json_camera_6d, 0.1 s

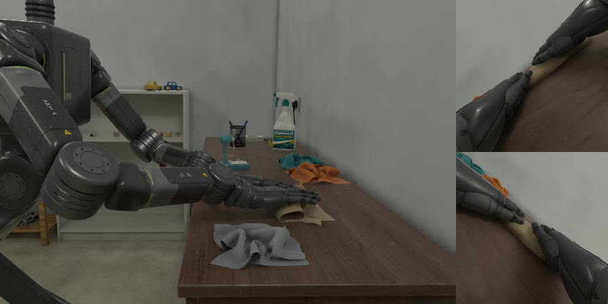R 135 176 909, 42 84 35, 82 -52 25, 29, tips 56 104 74, 27 143 97, 4 153 102, -18 145 98, -40 123 85. L 102 167 1027, 46 89 5, -88 45 17, 29, tips 56 -104 74, 27 -144 96, 4 -153 102, -17 -145 97, -40 -123 85. Base. Camera 1108, 1 -98 -18
{"right": {"position": [0.135, 0.176, 0.909], "rotation": [-0.388, -0.178, 0.904, 0.818, -0.518, 0.249], "gripper": 0.029, "thumb": [0.056, 0.104, 0.074], "index": [0.027, 0.143, 0.097], "middle": [0.004, 0.153, 0.102], "ring": [-0.018, 0.145, 0.098], "little": [-0.040, 0.123, 0.085]}, "left": {"position": [0.102, 0.167, 1.027], "rotation": [-0.124, 0.123, -0.985, -0.879, 0.447, 0.167], "gripper": 0.029, "thumb": [0.056, -0.104, 0.074], "index": [0.027, -0.144, 0.096], "middle": [0.004, -0.153, 0.102], "ring": [-0.017, -0.145, 0.097], "little": [-0.040, -0.123, 0.085]}, "base": [0.000, 0.000, 0.000]}

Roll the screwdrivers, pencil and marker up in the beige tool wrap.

{"right": {"position": [0.124, 0.179, 0.909], "rotation": [-0.390, -0.171, 0.905, 0.818, -0.515, 0.256], "gripper": 0.031, "thumb": [0.057, 0.102, 0.076], "index": [0.027, 0.144, 0.097], "middle": [0.004, 0.153, 0.102], "ring": [-0.018, 0.145, 0.098], "little": [-0.040, 0.123, 0.085]}, "left": {"position": [0.090, 0.171, 1.026], "rotation": [-0.124, 0.130, -0.984, -0.882, 0.439, 0.169], "gripper": 0.030, "thumb": [0.057, -0.103, 0.076], "index": [0.027, -0.143, 0.096], "middle": [0.004, -0.153, 0.102], "ring": [-0.017, -0.145, 0.097], "little": [-0.040, -0.123, 0.085]}, "base": [0.000, 0.000, 0.000]}
